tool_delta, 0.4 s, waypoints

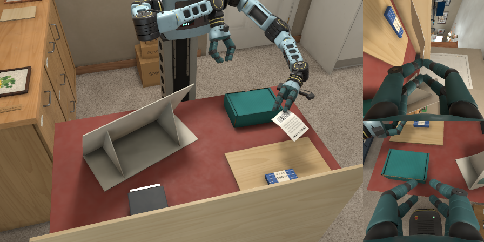R 175 767 1092, 22 79 -58, -94 0 -34, 23, tips 18 -19 132, 19 19 132, -19 19 131, -19 -19 131. L 365 814 837, -53 14 -84, -7 -99 -12, 0, tips 19 5 129, 19 -5 130, -19 -5 131, -19 5 131. Base. Camera 975, 0 72 69, 100 0 0

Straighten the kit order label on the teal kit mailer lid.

R506501508503500496498t500502500i500498500m500498500r500501500 L493499494500498498501t500476484i500538468m500540465r500460465 B500500500
